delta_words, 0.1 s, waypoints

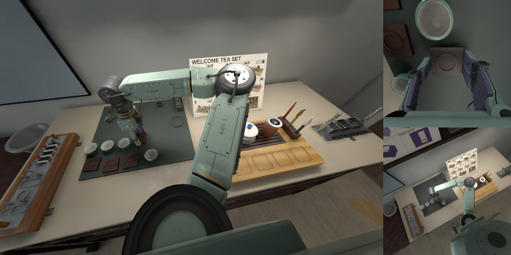R -243 477 346, 0 100 0, -14 0 99, 57. Base. Head -11 50. Camera 529, 0 77 64, 100 0 0

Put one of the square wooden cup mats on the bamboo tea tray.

R right 44 up 53 near 5 ccw 1 close 5 B500500500 E500499
